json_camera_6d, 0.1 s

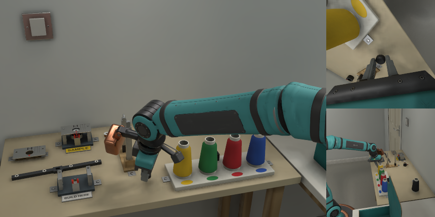R -48 188 1125, -11 71 70, -27 66 -70, 28. Camera 734, 1 -88 -47
{"arm": {"position": [-0.048, 0.188, 1.125], "rotation": [0.956, 0.265, -0.122, -0.272, 0.658, -0.703], "gripper": 0.028}}

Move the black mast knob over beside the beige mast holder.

{"arm": {"position": [-0.048, 0.206, 1.134], "rotation": [0.956, 0.266, -0.121, -0.271, 0.657, -0.703], "gripper": 0.021}}
